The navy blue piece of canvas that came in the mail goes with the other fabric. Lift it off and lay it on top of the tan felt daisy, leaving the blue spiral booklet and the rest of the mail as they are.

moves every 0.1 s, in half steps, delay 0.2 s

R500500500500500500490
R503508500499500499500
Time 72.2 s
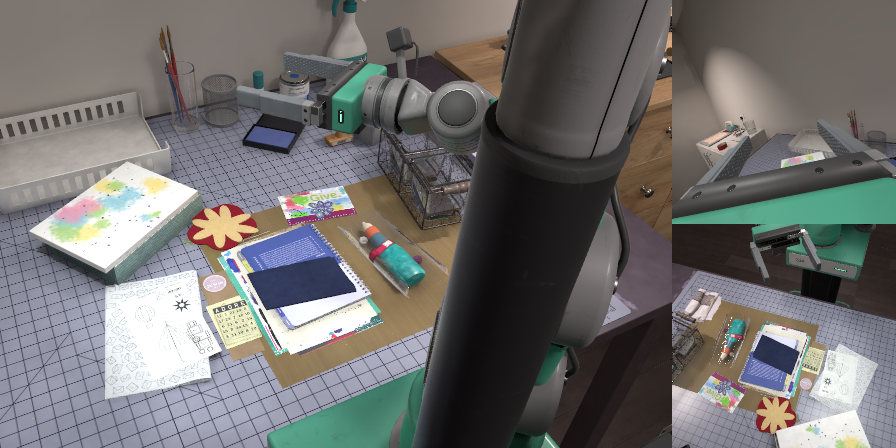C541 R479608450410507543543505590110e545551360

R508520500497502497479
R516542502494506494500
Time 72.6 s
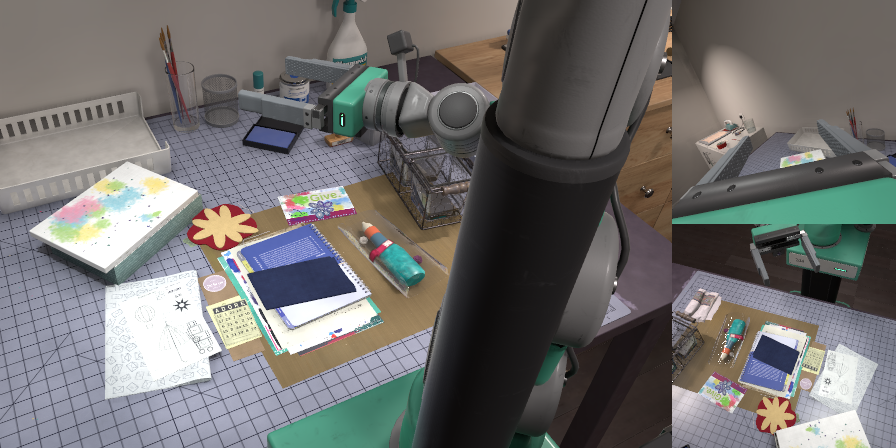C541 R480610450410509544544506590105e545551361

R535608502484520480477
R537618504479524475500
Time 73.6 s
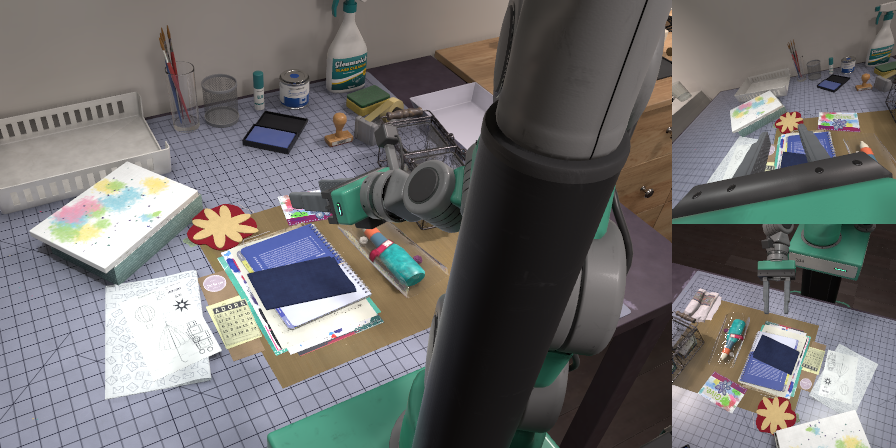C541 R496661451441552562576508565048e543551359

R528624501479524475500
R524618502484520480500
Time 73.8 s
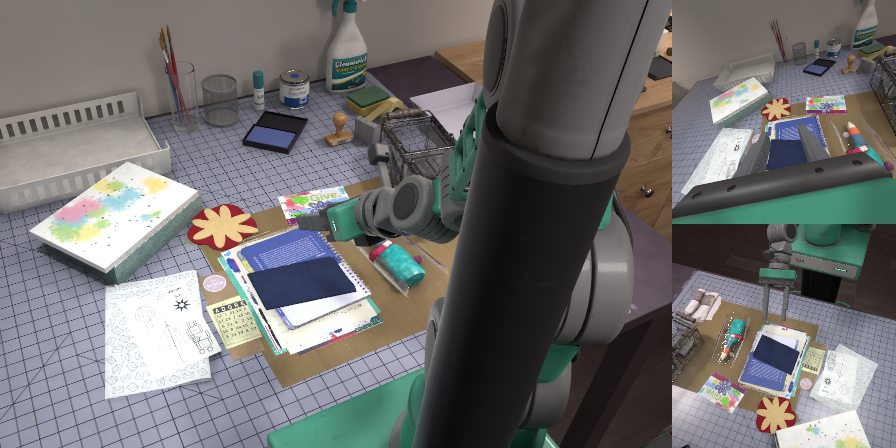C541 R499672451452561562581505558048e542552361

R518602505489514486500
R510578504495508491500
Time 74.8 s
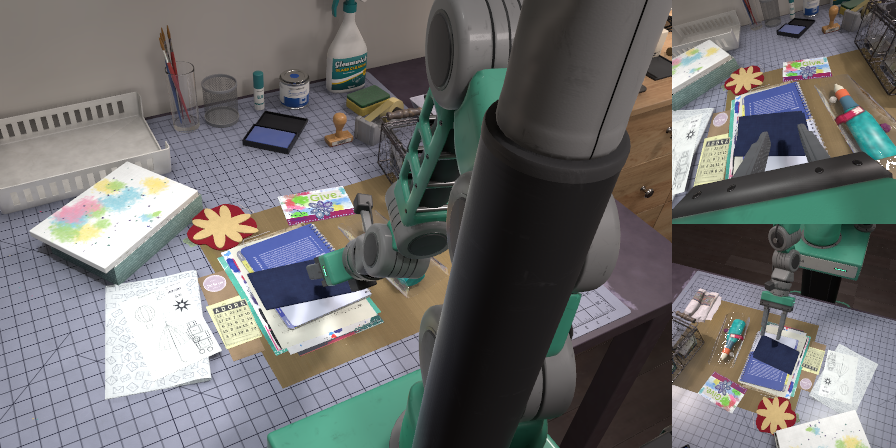C541 R503699452468573561588500547048e535561382

R498502504
R497506508
R493514515
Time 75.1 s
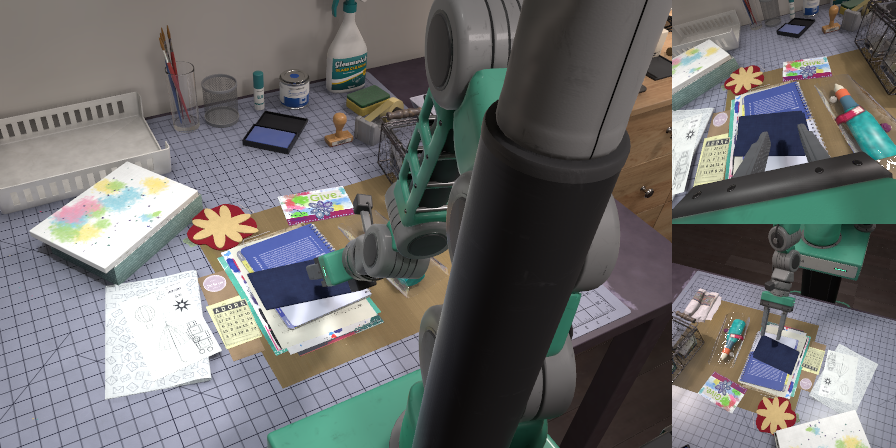C541 R503699452468573561588500547048e535562382

R490520518
R487528521
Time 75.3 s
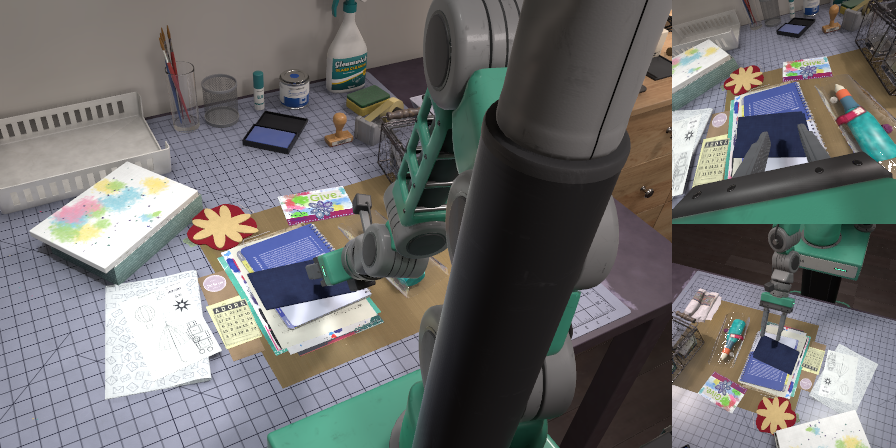C541 R503699453468573561588500547048e535562383

R485534522
R490538518
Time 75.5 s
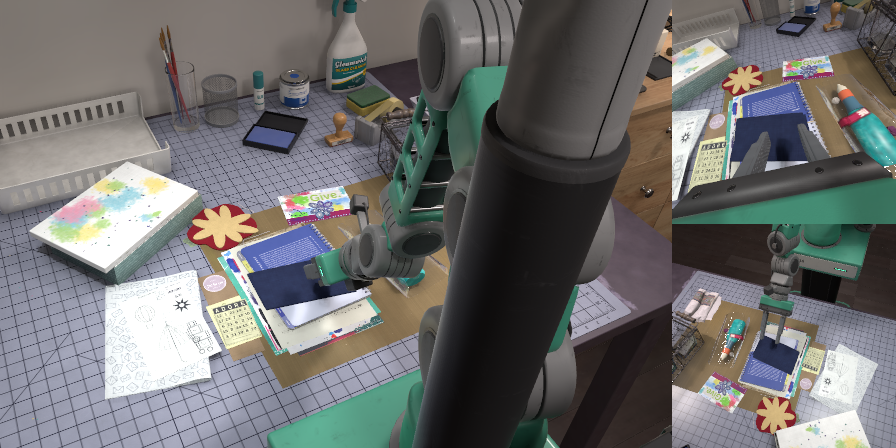C541 R502702455468573561588500547048e534564385

R494534511
R498524504
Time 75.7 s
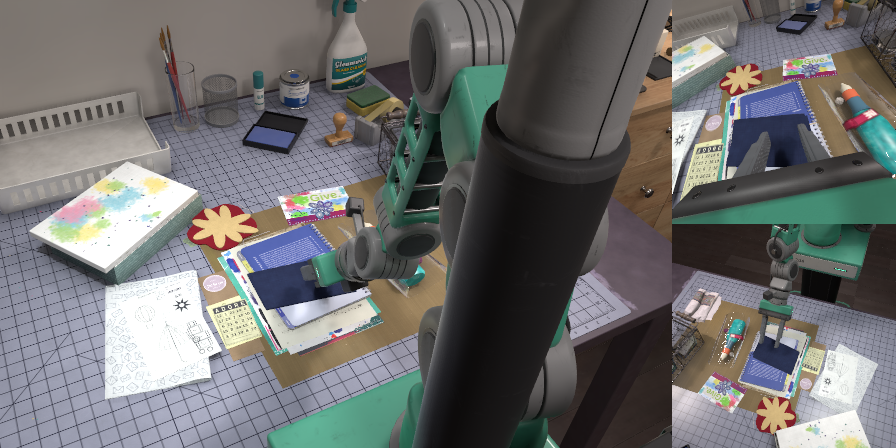C541 R500705457468573561588500547048e533566388

R500514503
hold
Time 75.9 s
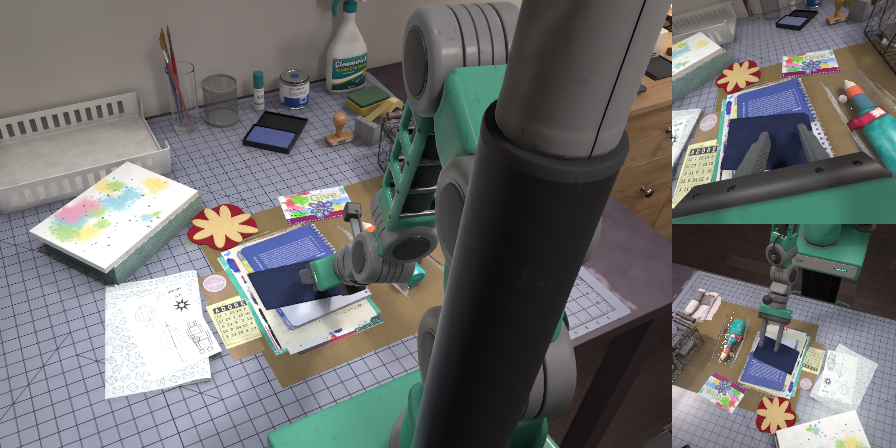C541 R500708458468573561588500547048e532569391

R500504500
hold
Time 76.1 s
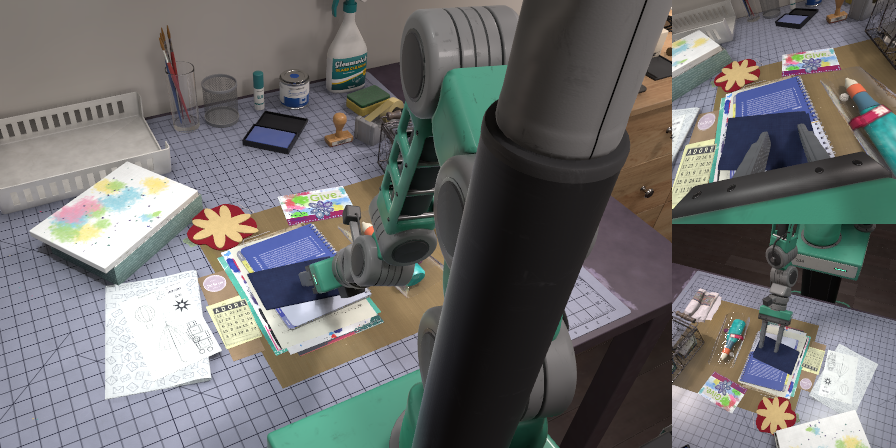C541 R500709458468573561588500547048e531571393

hold
hold
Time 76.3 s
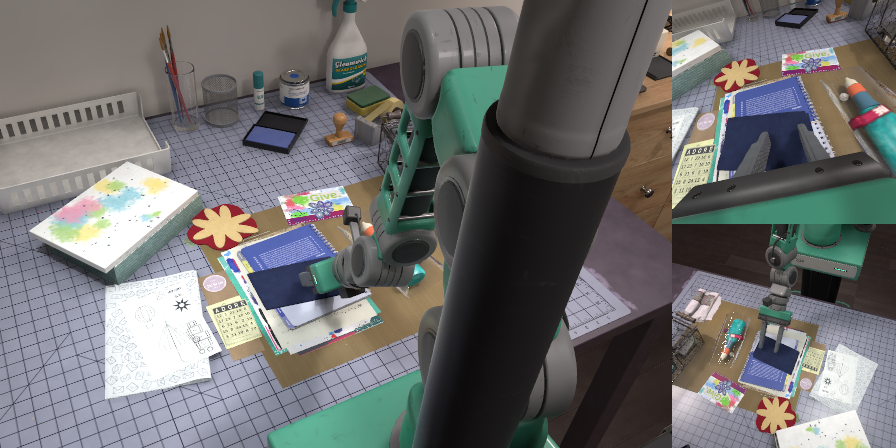C541 R500710458468573561588500547048e531571393

R500502500
hold
R500504500
R500502500
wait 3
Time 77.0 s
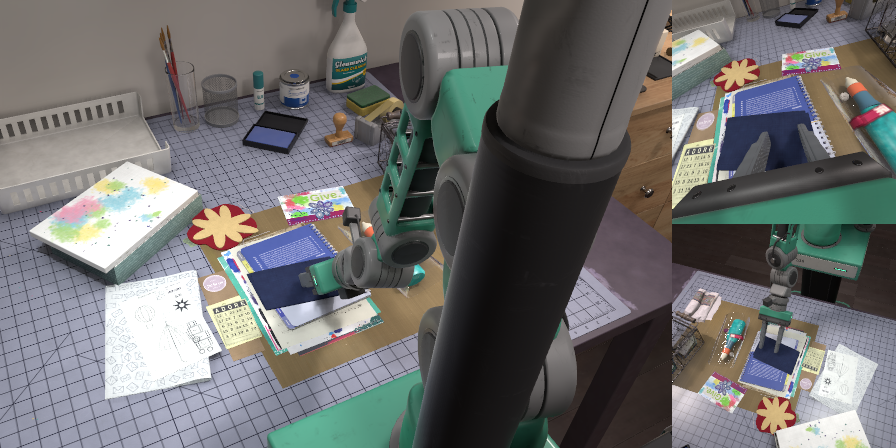C541 R500710458468572561588500547048e531571393

R500502500500500500490
R500502500500500500490
R500502500500500500490
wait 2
R500502500500500500490
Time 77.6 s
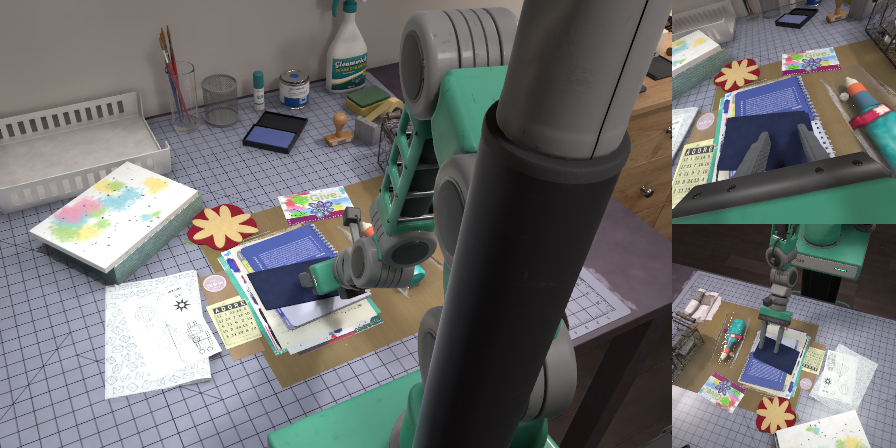C541 R500710458468572561588500547045e531571393

R500502500500500500490
R500502500499500499490
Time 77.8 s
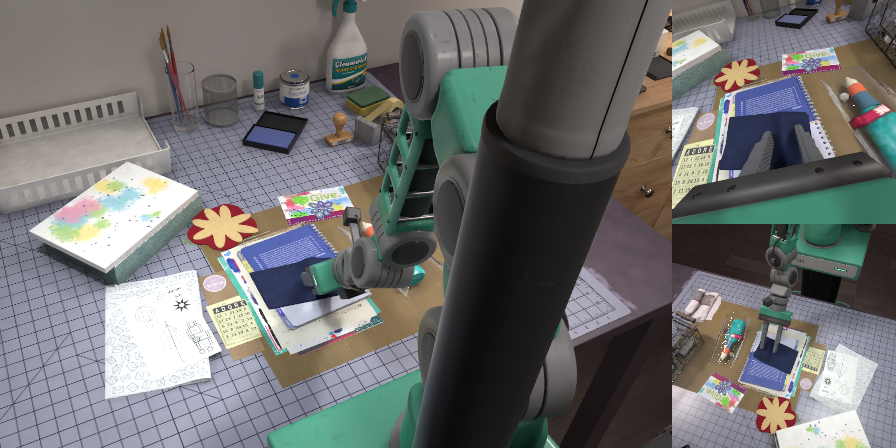C541 R500710458468572561588500547034e531571393

R500502500499500499490
R500502500500500500490
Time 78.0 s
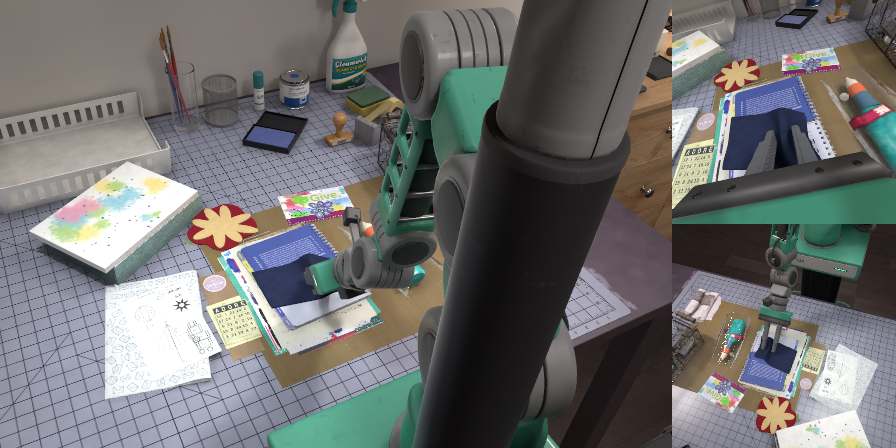C541 R500710458467572561588500547024e531571393

R500502500500500500491
R501502499499500501495
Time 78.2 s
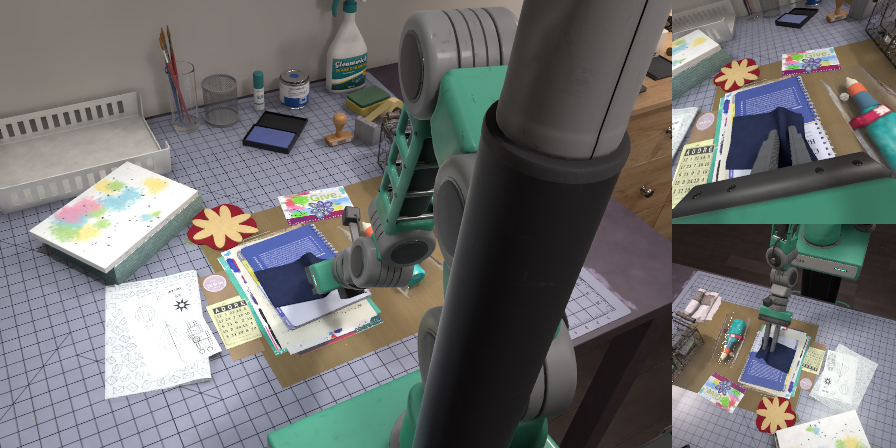C541 R500710458468573561588500547014e531571393

hold
hold
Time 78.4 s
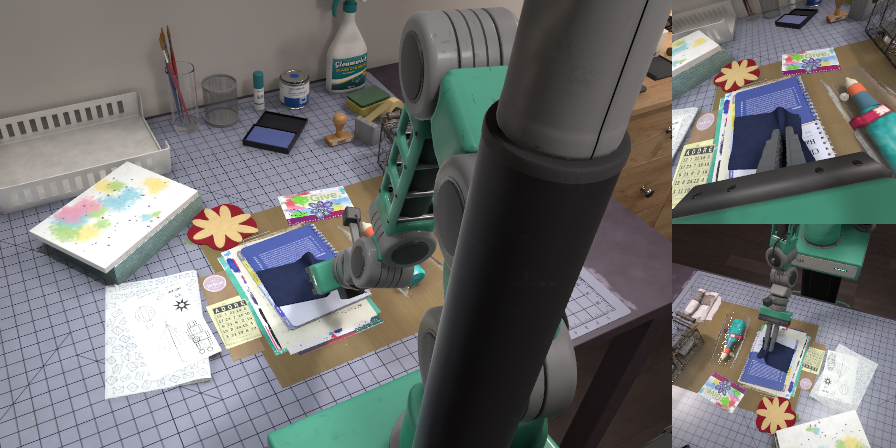C541 R500710458468572561588500547008e531571393

R500500500
R499494499
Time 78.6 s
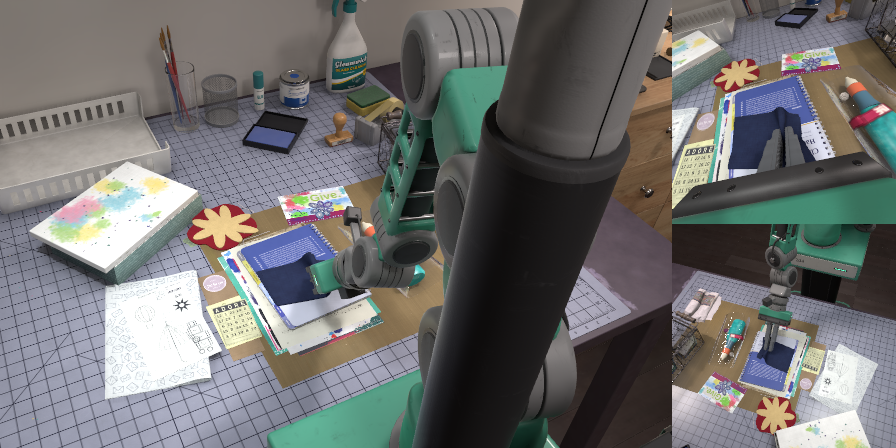C541 R500710458467572561588500547008e532571393

R497484500
R494470500
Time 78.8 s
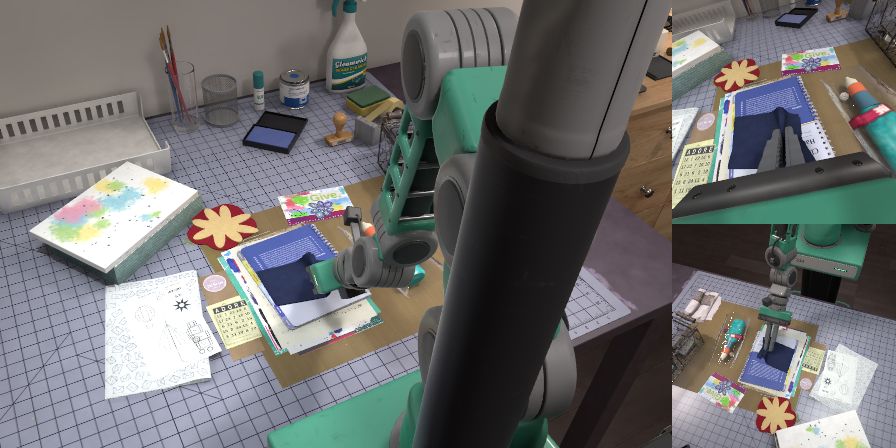C541 R500710458467573561588500547008e532571393

R491454503
R483438508501496499500
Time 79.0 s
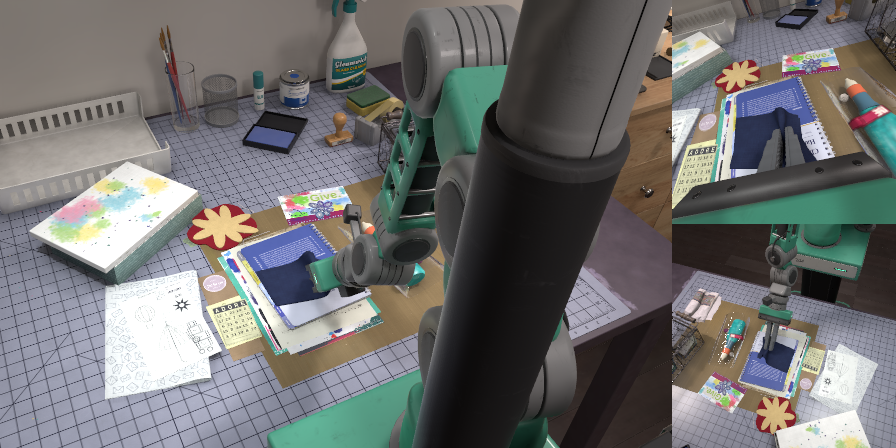C541 R500708458467573561588500547008e532570392

R474428513501492499500
R464426520500486500500
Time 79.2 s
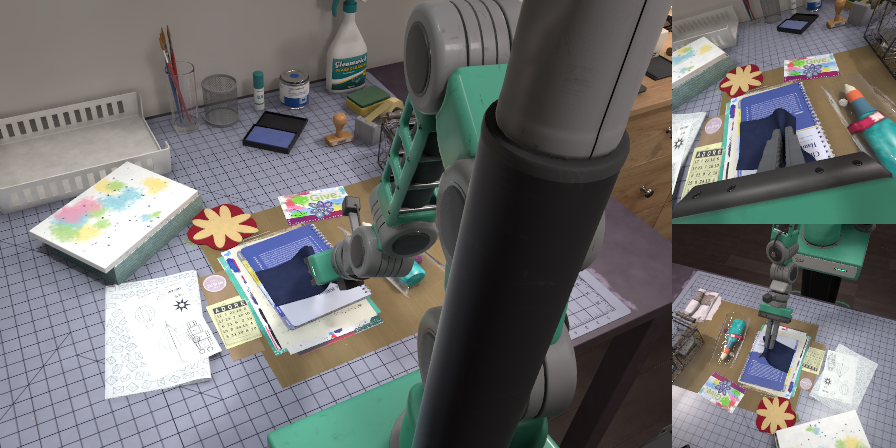C541 R499703458467572561588500547008e532567389

R458430523501486501500
R460442524501486501500
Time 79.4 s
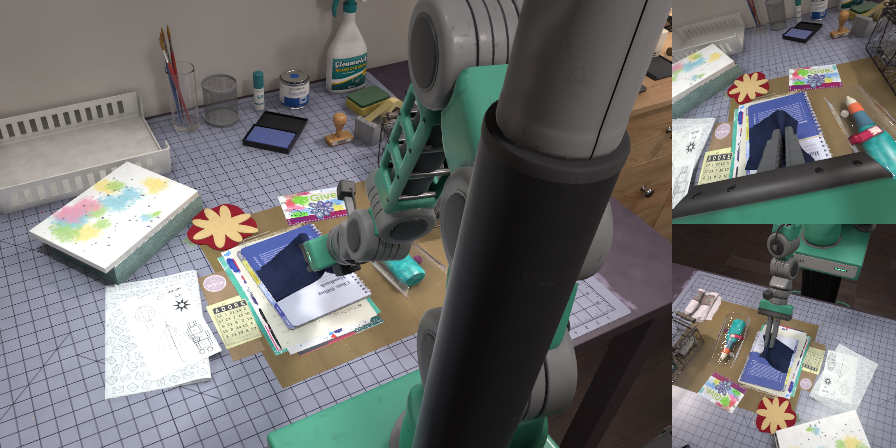C541 R496696460466572560587500550008e532563385

R463458522501490501500
R471472516500494500500
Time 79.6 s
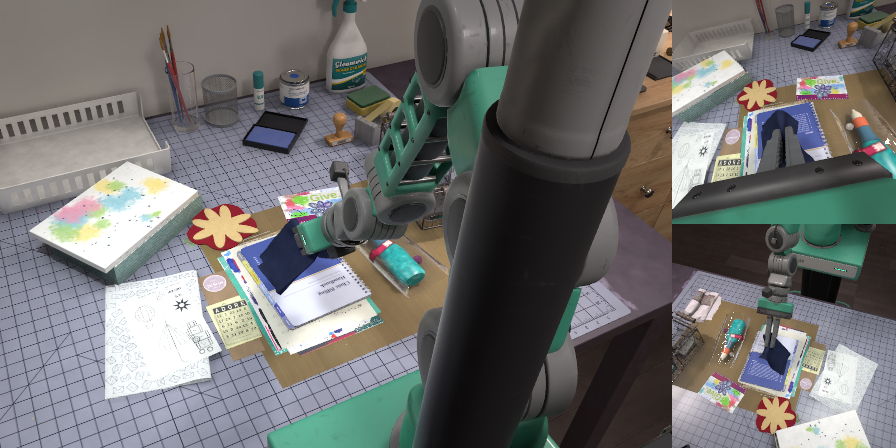C541 R492690462463572559584500554008e533560381

R481482512500496500500
R490492504
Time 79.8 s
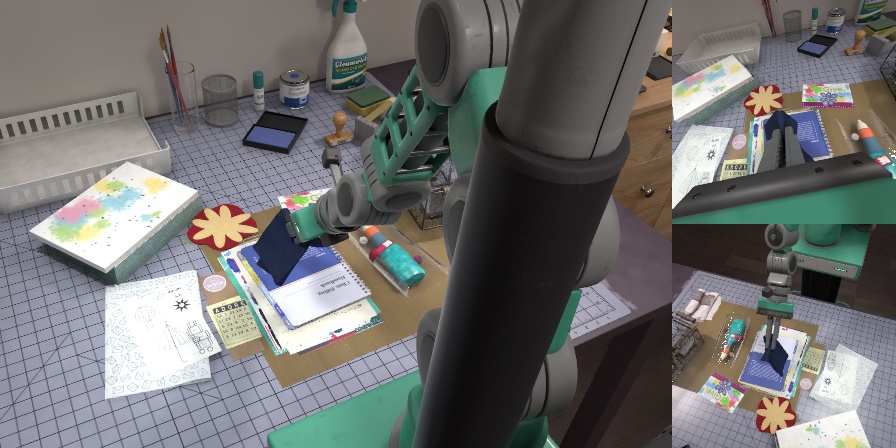C541 R489686464461572558582500557008e533559379

hold
hold
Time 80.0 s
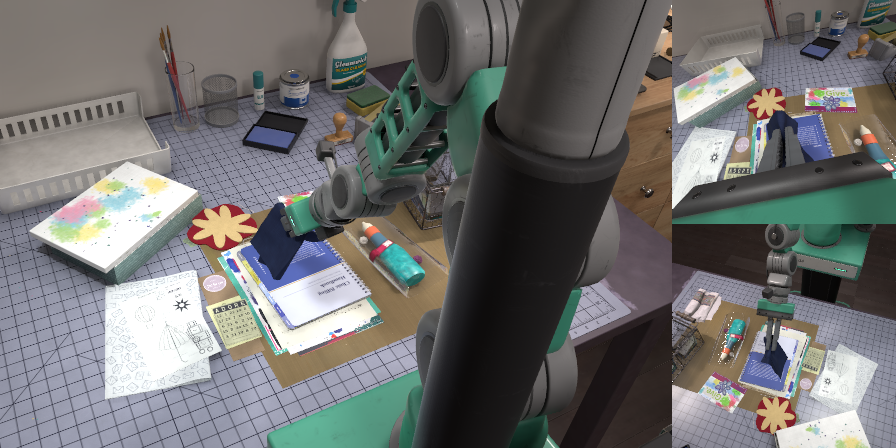C541 R487685465460572557582500558008e532558379

hold
R499498501
R493498504500498500500
R484498509500494500500
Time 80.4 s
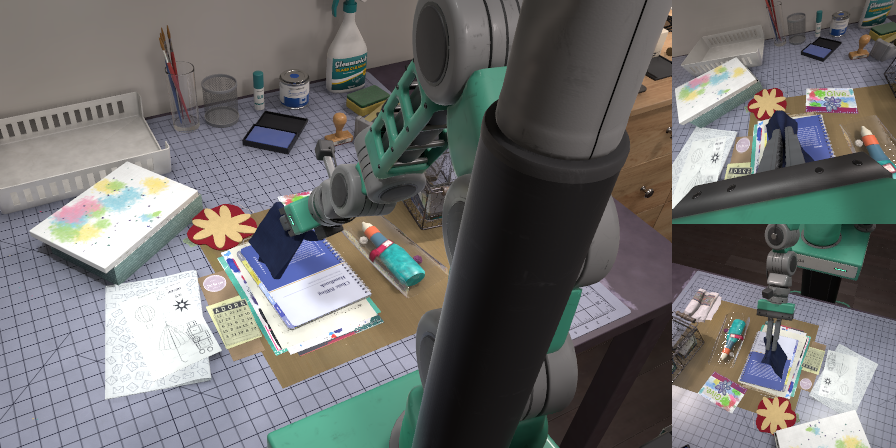C541 R487685465460572557582500558008e532558379

R470496515501488501500
R457496522501484501500
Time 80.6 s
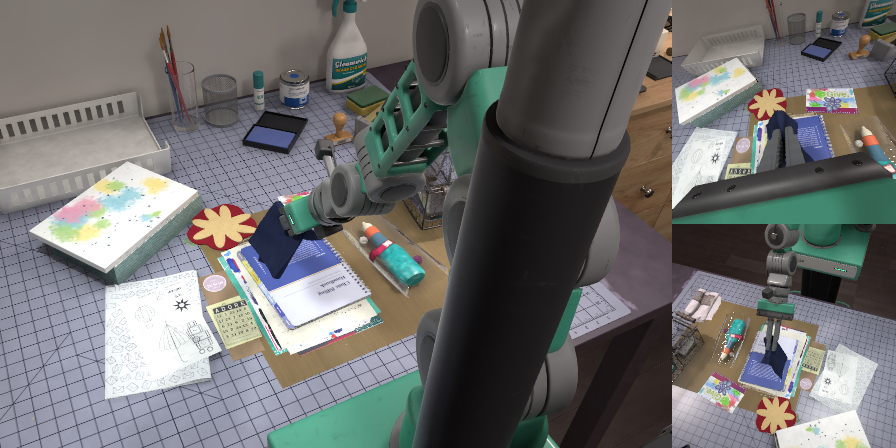C541 R486684465460572557582500558008e532558379

R439496525500478503500
R424498531500472503500
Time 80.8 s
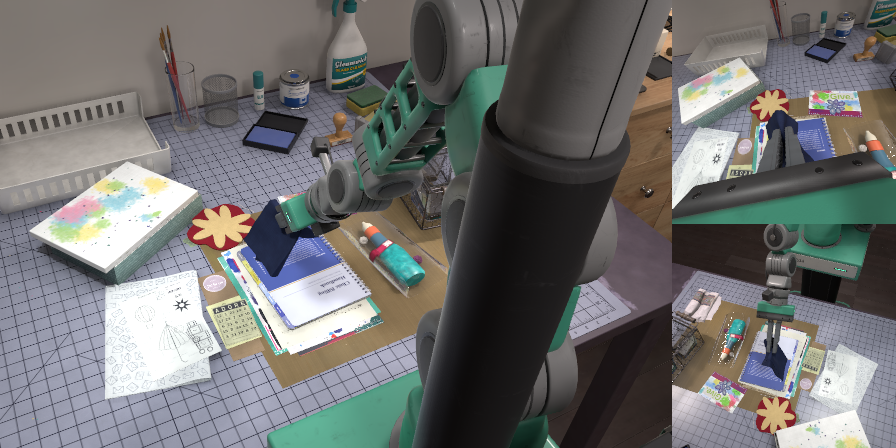C541 R484684466458572556580500561008e532559380

R409500534503468503500
R401506536503466503500
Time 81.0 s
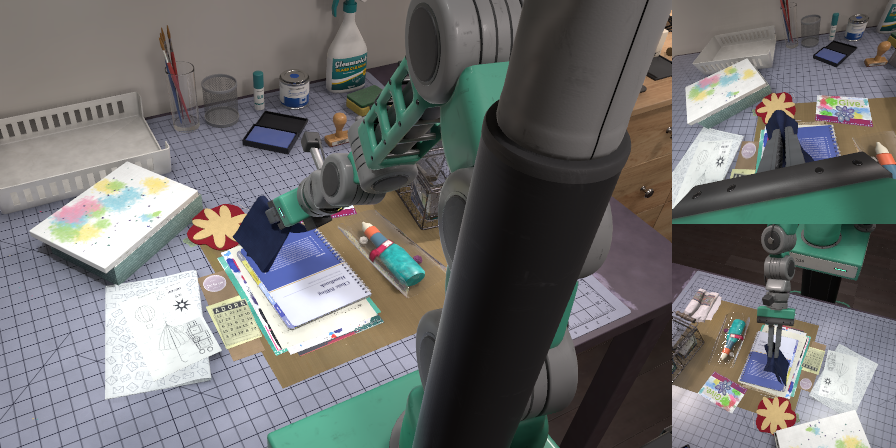C541 R480684468455571554577500564008e531560383

R403510537503466503500
R411514540503466503500
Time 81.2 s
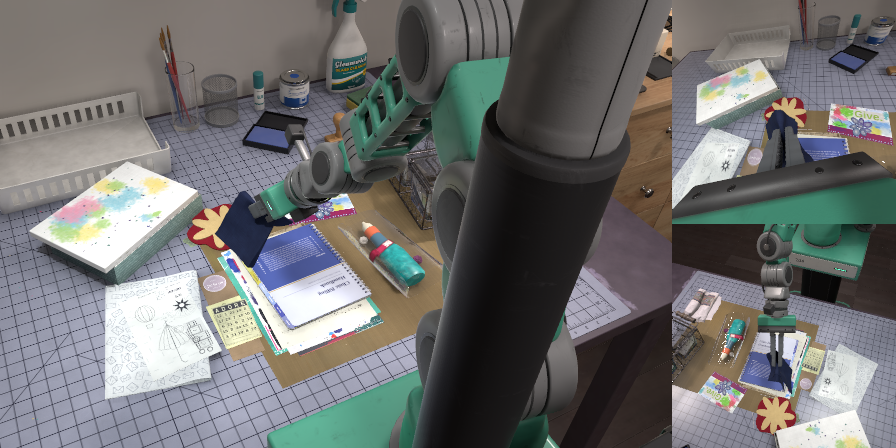C541 R471684472448571548568500573008e529563387

R432520542501468504500
R455524546501474504500
